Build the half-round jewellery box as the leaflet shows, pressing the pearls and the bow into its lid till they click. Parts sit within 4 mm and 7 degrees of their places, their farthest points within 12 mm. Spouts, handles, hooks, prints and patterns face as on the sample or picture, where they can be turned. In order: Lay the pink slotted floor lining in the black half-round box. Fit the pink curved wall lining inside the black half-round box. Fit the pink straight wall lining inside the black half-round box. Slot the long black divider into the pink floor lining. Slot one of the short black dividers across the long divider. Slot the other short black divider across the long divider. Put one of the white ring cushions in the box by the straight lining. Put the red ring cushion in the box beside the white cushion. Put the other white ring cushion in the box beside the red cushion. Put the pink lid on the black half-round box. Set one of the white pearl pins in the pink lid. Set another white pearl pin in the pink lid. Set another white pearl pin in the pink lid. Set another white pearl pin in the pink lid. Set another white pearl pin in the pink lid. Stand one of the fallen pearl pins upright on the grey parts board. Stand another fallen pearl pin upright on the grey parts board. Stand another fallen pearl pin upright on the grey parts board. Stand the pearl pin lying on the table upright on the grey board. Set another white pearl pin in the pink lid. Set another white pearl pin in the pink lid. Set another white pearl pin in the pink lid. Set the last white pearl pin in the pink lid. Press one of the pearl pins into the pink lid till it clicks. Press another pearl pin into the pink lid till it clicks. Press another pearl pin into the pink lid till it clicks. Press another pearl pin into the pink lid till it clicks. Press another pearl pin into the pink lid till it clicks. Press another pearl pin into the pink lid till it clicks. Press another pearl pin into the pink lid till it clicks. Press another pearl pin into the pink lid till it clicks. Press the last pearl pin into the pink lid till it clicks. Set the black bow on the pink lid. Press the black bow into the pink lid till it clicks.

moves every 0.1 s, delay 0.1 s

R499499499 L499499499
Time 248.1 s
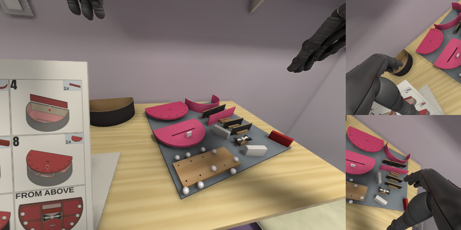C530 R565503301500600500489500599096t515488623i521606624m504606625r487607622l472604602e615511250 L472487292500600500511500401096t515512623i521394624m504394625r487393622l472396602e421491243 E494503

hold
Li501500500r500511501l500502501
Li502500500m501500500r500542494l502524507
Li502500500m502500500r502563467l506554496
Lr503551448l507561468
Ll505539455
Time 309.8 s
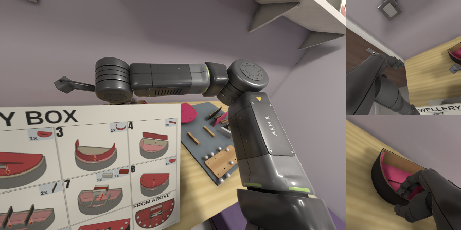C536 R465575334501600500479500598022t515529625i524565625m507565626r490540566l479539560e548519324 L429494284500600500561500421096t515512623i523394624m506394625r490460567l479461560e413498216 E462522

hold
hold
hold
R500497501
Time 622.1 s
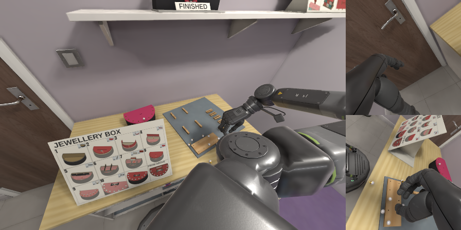C544 R570612340499600500402499482017t515531624i524563625m506562625r490540566l479539559e614532282 L316585270501600499535499407096t515513623i523396625m506394626r490460566l479461559e379556199 E453543

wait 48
R500495502
R501493506500501499500
R504497515500504499500
R505505522500506500500
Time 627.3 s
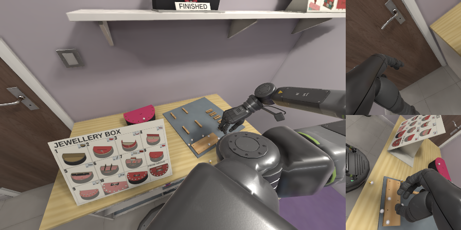C544 R570611341500600500402500482017t515531624i524563625m506562625r490540566l479539559e614531282 L316585270501600499535499407096t515513623i523396625m506394626r490460566l479461559e379556199 E453543

R506522523500506500500e501514519
R505537519500505500500e501520521
R504546515500505499500e500522522
R503546512500504499500
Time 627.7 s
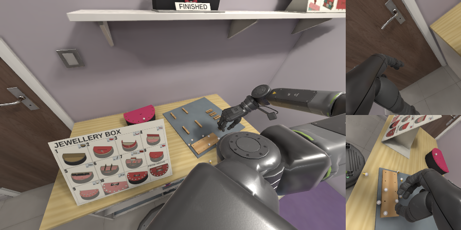C544 R572619349500600500400500490017t515531624i524563625m506562625r490540566l479539559e614536290 L316585270501600499535499407096t515513623i523396625m506394626r490460566l479461559e379556199 E453543

R502541510501503499500
R501534508501502500500
R500524504
R500515501
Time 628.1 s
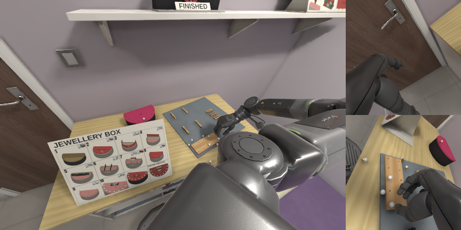C544 R574636354500600500400500495017t515531624i524563625m506562625r490540566l479539559e613544298 L316585270501600499535499407096t515513623i523396625m506394626r490460566l479461559e379556199 E453543

R500507500
hold
hold
hold
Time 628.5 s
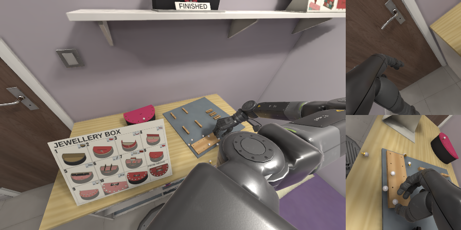C544 R574641354500600500400500495017t515531624i524563625m506562625r490540566l479539559e612546300 L316585270501600499535499407096t515513623i523396625m506394626r490460566l479461559e379556199 E453543

hold
hold
R499499499
hold
hold
R500498499
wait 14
R499503500
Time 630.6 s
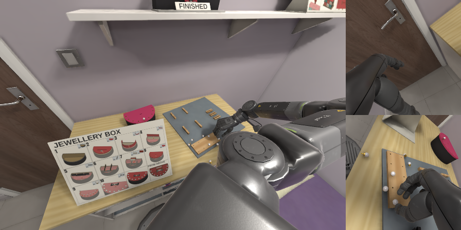C544 R574640354500600500400500495017t515531624i524563625m506562625r490540566l479539559e612546300 L316585270501600499535499407096t515513623i523396625m506394626r490460566l479461559e379556199 E453543

R498507500
R498511500
R499512500
R500511500
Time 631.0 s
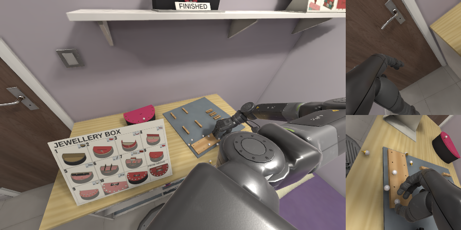C544 R573645354500600500400500495017t515531624i524563625m506562625r490540566l479539559e612547302 L316585270501600499535499407096t515513623i523396625m506394626r490460566l479461559e379556199 E453543

R499508500e500507501
R499504499
hold
R500499499
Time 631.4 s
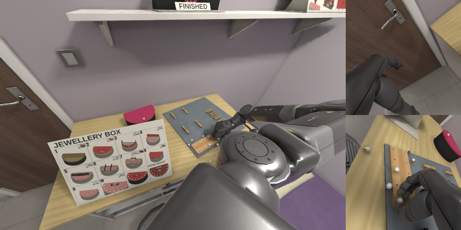C544 R573647354500600500400500495017t515531624i524563625m506562625r490540566l479539559e612549303 L316585270501600499535499407096t515513623i523396625m506394626r490460566l479461559e379556199 E453543

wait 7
Rt500504500i500495500m500496500
hold
Rt500504500i500494500m500496500
Rt500504500i500494500m500496500
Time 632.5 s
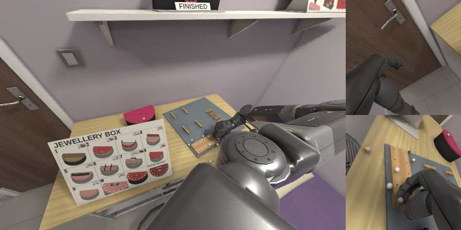C544 R573647354500600500400500495010t515534624i524559626m506559625r490540566l479539559e612549302 L316585270501600499535499407096t515513623i523396625m506394626r490460566l479461559e379556199 E453543

Rt500502500i500494500m500496500
Rt500499500m500501500
Rt500505499i499498499m500499499r500500499
Rt501508498r500500497l500500498
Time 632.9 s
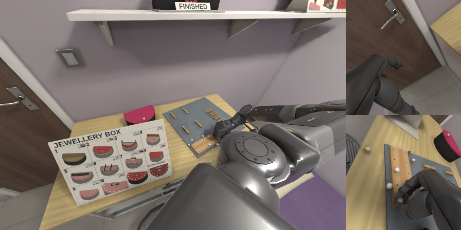C544 R573647354500600500400500495008t515533625i524554626m506558625r490540566l479539559e612549303 L316585270501600499535499407096t515513623i523396625m506394626r490460566l479461559e379556199 E453543

Rt501507498m500497499
Ri499498499r500500497l500500497
Rt501504499i499497499r500501498
Rr500501498l500501498
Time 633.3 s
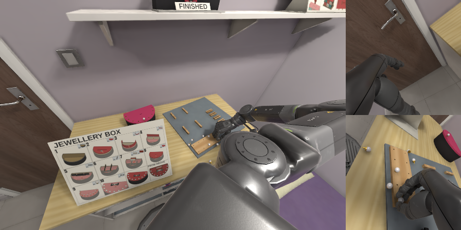C544 R573647354500600500400500495006t515536624i524555626m506558625r490540562l478539556e612549302 L316585270501600499535499407096t515513623i523396625m506394626r490460566l479461559e379556199 E453543

hold
hold
hold
hold
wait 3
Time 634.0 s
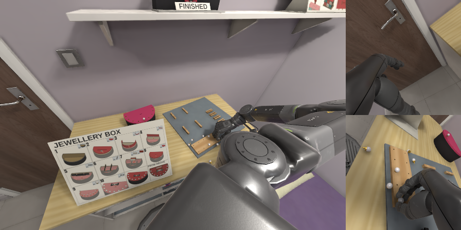C544 R573647354500600500400500495006t515535624i523555626m506558625r490541561l478540555e612549302 L316585270501600499535499407096t515513623i523396625m506394626r490460566l479461559e379556199 E453543

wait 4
R500495500
R499489500
R494483500
R486479502500498500500
R472480505500495500500t499505498i500498499r500500499
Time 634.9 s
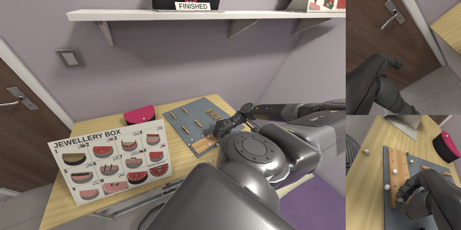C544 R573644354500600500400500495006t515535624i523555626m506558625r490541561l478540555e612547301 L316585270500600499535499407096t515513623i523396625m506394626r490460566l479461559e378556199 E453543

R458481507500493500500
R450483508500492500500e491498521
R448482509500491500500e490502523
R447482509500491501500e487504527
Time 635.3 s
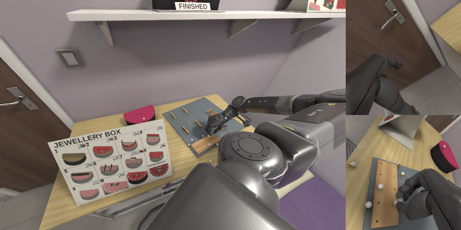C544 R558636357500600500401500486006t514535624i524555625m506558625r490541561l478540555e610544307 L316585270500600499536499407096t515513623i523396625m506394626r490460566l479461559e379556199 E453543

R448482509500491501500e486503527
R448483508500491500500e483507530
R447484509500491500500e481511531
R446485509500491501500
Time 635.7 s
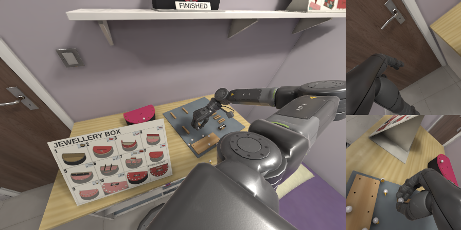C544 R537629360500600500404500474006t514535624i524555625m506558625r490541560l478540555e604546318 L316585270501600499536499407096t515513623i523396625m506394626r490460566l479461559e379556199 E453543

R447487509500491501500t501505499
R446488509501491501500m500497499
R446490509501491501500
R446492508500491500500r500501499l501500499
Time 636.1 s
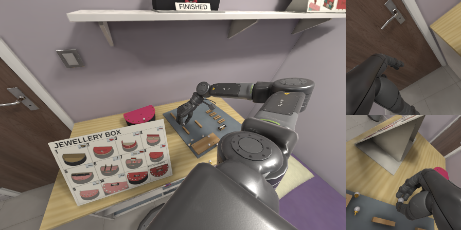C544 R515625364499600500408499461006t515535624i524555625m506558625r490541560l478540555e593551332 L316586270501600499535499407096t515513623i523396625m506394626r490460566l479461559e379556199 E453543

R446493509500491500500
R445495509500491501500t501506499
R446497509501491501500
R447498508501491500500m500496498
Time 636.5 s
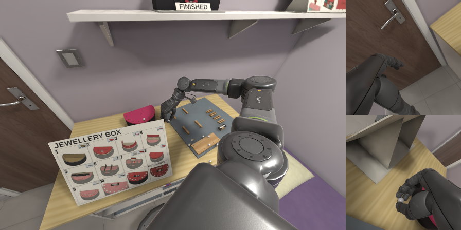C544 R493622368499600499414499450006t515535624i524555625m506558625r490542560l479540554e576557344 L316586270501600499535499407096t515513623i523396625m506394626r490460566l479461559e379556199 E453543

R446499508501491500500r500500499
R446500508500490500500
R446501508500490501500
R447501508500491501500
